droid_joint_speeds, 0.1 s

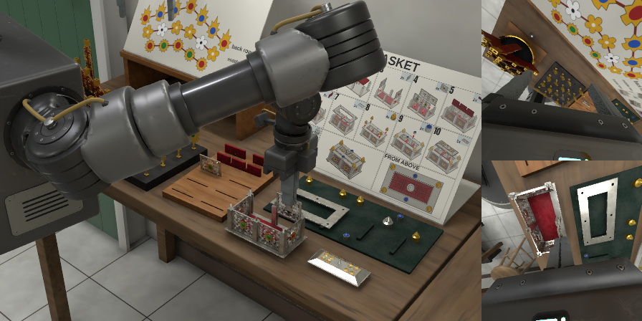R joints 117 33 -127 116 -61 11 -114, 480 -257 92, 1 0 -100, 97 22 1, 1. L joints 143 26 -143 95 -62 44 -173, 535 318 288, 0 0 -100, 64 -77 0, 110. Torso joints 619. Base. Camera -223 -975 788, 54 66 -52, 78 -63 1

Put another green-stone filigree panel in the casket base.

[-0.05, -0.01, -0.01, 0.01, 0.02, -0.06, 0.01, 1.00, 0.00, 0.00, 0.00, 0.00, 0.00, 0.00, 0.00, 0.00, 0.000, 0.000, 0.000, 0.00]
